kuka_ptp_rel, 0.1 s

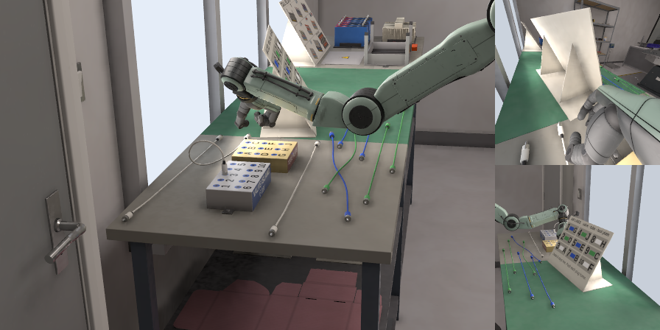R joints 9 47 62 -47 -104 120, 738 -277 56, 35 -33 -88, -69 -73 0, 16, tips 22 32 129, 23 81 131, 8 53 89, -13 49 79. Torso joints 590. Base. Camera 274 1637 673, 23 -91 -35, -97 -23 -4

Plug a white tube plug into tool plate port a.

GRIP(15.6)
SET_torso({t1 -1.9})
